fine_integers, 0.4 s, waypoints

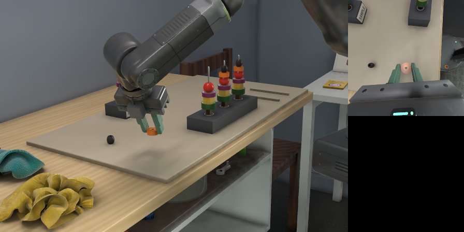R 384 449 76, 25 -43 -87, -86 -50 0, 28. Base. Camera -525 1080 461, 75 -58 -31, -62 -79 -3
38390,44943,7616,24340,-13996,6503,2817,0,0,0

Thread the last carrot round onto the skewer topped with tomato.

39988,37721,13608,24332,-13997,6517,2735,-6,16,2
